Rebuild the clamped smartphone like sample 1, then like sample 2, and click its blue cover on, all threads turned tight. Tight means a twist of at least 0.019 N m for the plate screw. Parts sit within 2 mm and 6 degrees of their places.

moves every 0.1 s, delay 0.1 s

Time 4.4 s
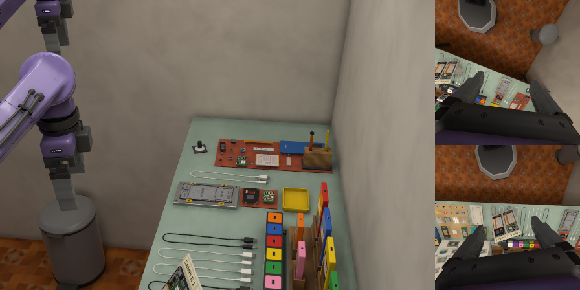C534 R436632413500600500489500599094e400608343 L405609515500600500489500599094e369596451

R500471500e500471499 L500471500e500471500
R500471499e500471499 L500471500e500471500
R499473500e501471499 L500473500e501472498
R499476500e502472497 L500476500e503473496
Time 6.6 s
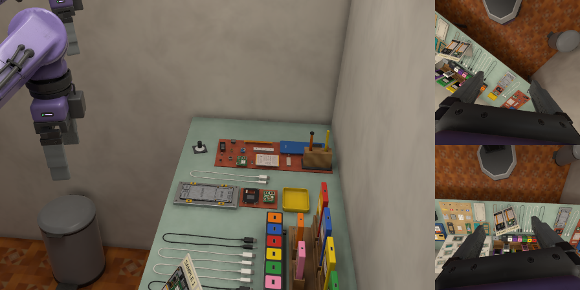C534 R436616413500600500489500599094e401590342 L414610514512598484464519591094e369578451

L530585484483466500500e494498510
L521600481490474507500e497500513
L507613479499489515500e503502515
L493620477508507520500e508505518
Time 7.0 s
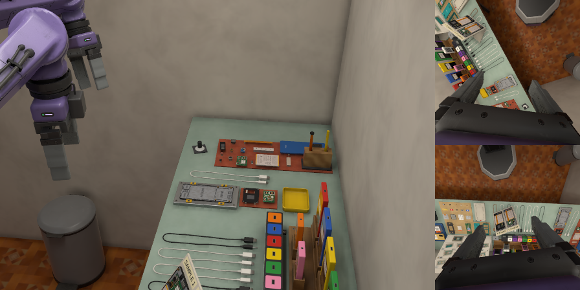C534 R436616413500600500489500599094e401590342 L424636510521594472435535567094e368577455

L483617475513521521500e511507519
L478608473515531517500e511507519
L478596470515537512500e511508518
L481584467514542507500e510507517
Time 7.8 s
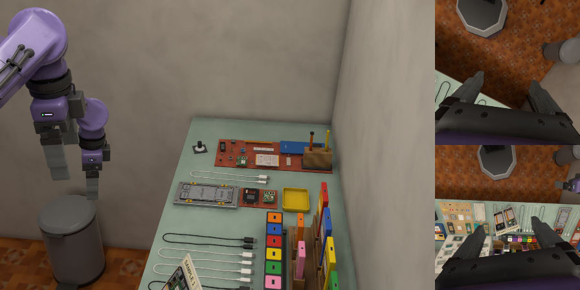C534 R436616413500600500489500599094e401590342 L416699492486599497481500598094e374582466

L501531455499536491500e504505511
L501523459497531491500e503504509
L501517465497524492500e502503508
L500511473497517494500
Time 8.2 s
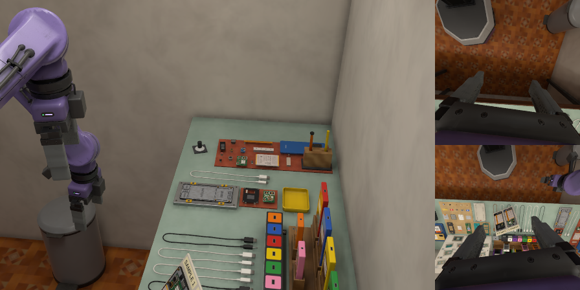C534 R436616413500600500489500599094e401590342 L416710477495600502523499597094e376584469

L500506483498510497500
hold
hold
hold
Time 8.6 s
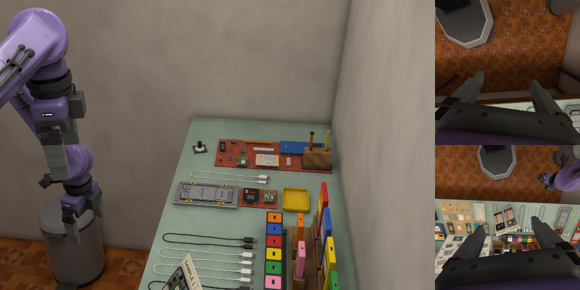C534 R436616413500600500489500599094e401590342 L416713470500600500538500593094e376584470

hold
B500500501
B501500506
B503500514
B505500523
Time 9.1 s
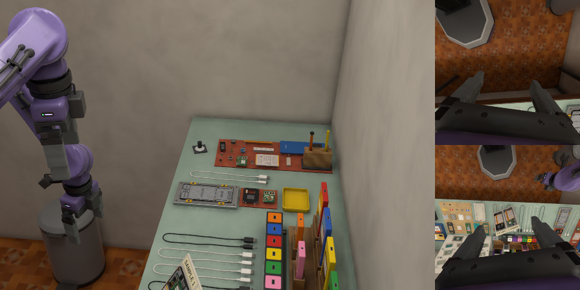C534 R436616414500600500489500599094e401590343 L416713471500600500538500593094e376584471

B506500532
R500500502 B508500539
L499500501 B509500547
L499500501 B511501553
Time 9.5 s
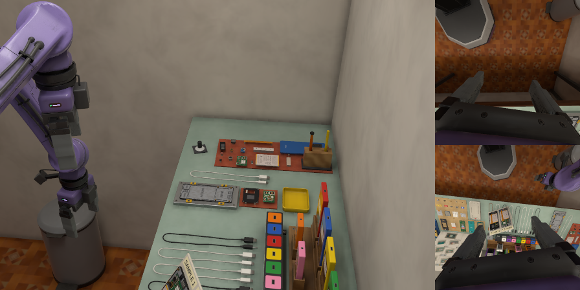C534 R436616422500600500481500598094e407590348 L411713477500600500530500595094e372584474

B512501561
B514501566
B514501571
R500500501 B515501576
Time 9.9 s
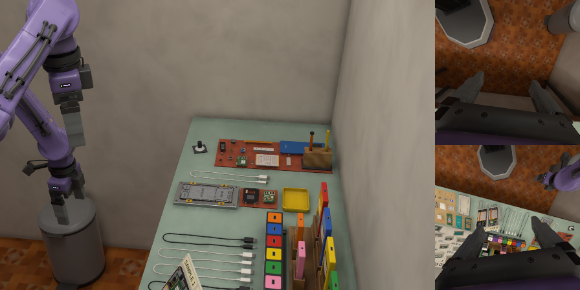C534 R433616439500600500465500594094e417590362 L400713490500600500514500599094e362584480

L499500500 B516501581
B517501584
B518501587
B518502590
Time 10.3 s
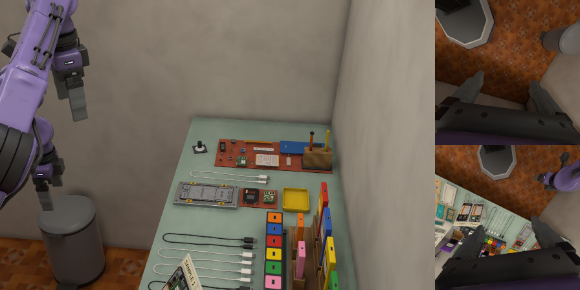C534 R425616461500600500445500584094e426590382 L382713503500600500492500600094e347584486

B519502592
R499500500 B518502591
B518502589
B518502589
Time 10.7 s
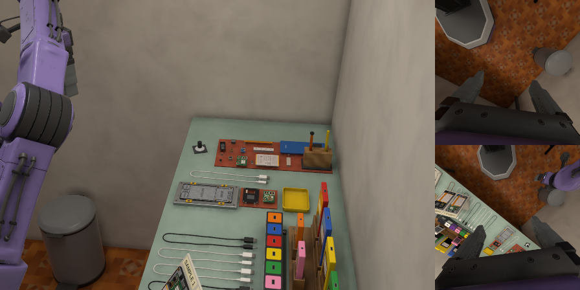C534 R411616484500600500426500568094e431590408 L358713514500600500468500595094e328584488

B518502588
B517502585
B516502582
B516501578
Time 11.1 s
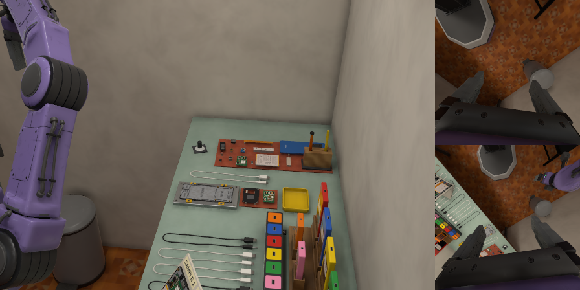C534 R392616502500600500412500547094e430590433 L333714517500600500445500584094e311584485

B515501573
B514501568
B512501563
B511501556
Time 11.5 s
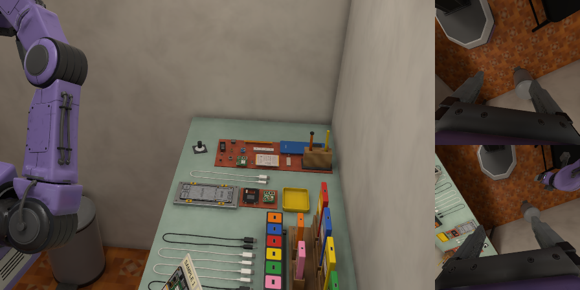C534 R373616513500600500404500528094e425590453 L312714516500600500429500571094e297584480

B510501549
R501499499 B509501542
L501499500 B507501534
R502500500 B505501525
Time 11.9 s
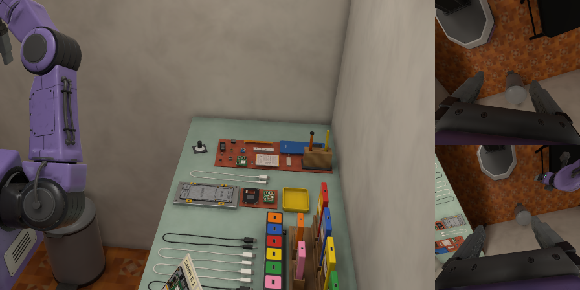C534 R358616518500600500401500514094e418590466 L298713513500600500420500560094e288584474

B503501517
R502500499 L502500500 B501501510
B503501504
L501500500 B510501501
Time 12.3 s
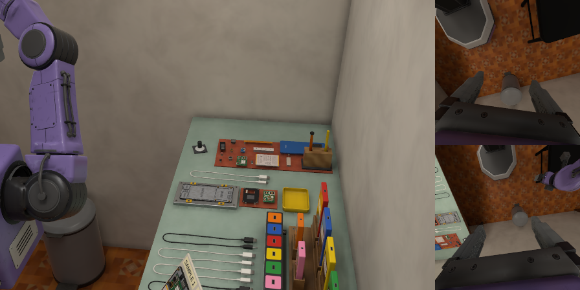C534 R353616519500600500400500509094e416590471 L293713511500600500417500556094e285584472

B521501500
B533500498
B543500494
B552500494
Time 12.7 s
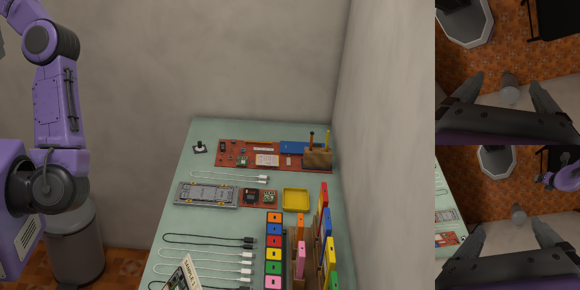C534 R352616525500600501400500508094e416590479 L293713516500600500416500555094e285584478

B559500496
B566500496
B570499496
B573499497
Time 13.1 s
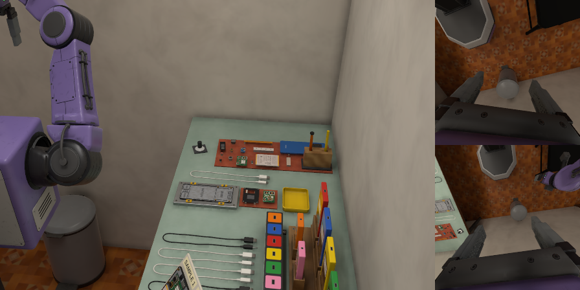C534 R355616548500600500400500508094e418590501 L295713540500600500416500555094e287584501

B574499497
B574499499
B571499499
B567499500
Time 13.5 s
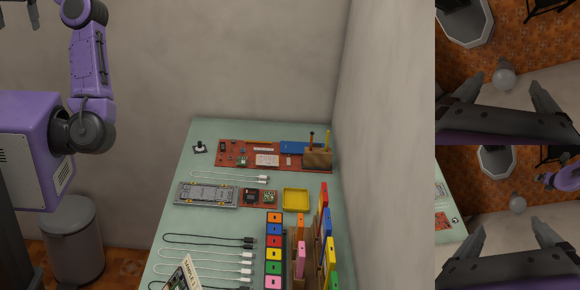C534 R358617578500600500400500509094e421590530 L298713570500600499417500555094e290584531

B561499501
B553499501
B544500502
B535500502
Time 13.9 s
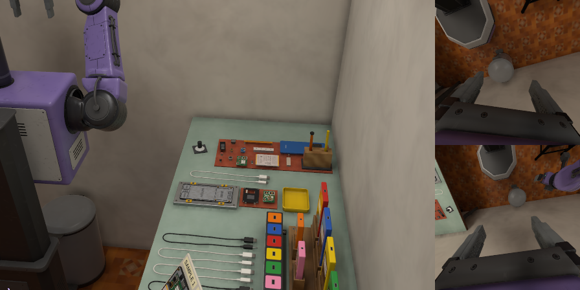C534 R360617604500600500400500509094e423590555 L300714595500600499417500556094e292584556

B524500501
B513500499
B504500499
B501500495
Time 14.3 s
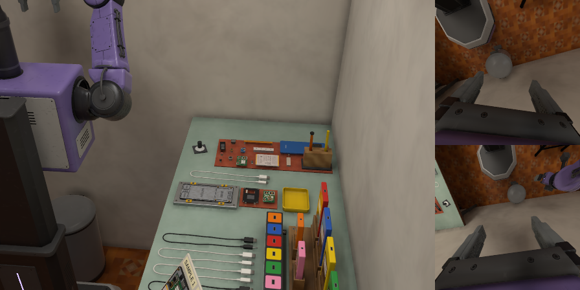C534 R361617615500600500400500509094e424590566 L301714606500600499417500555094e293584567

B500500489
B501500481
B502499475
L501500502500501500500 B504499469
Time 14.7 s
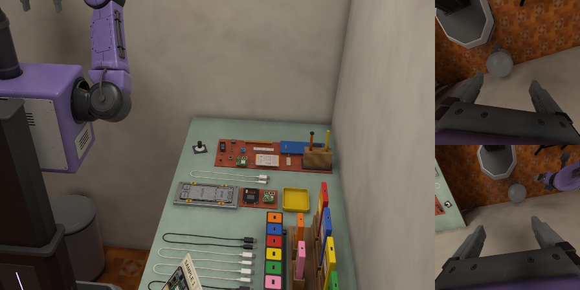C534 R364616613500600500401500511094e425590564 L304713607500600500418500558094e295584569

R502500500 B504499463
B505499457
L501500500 B505499451
B506499446
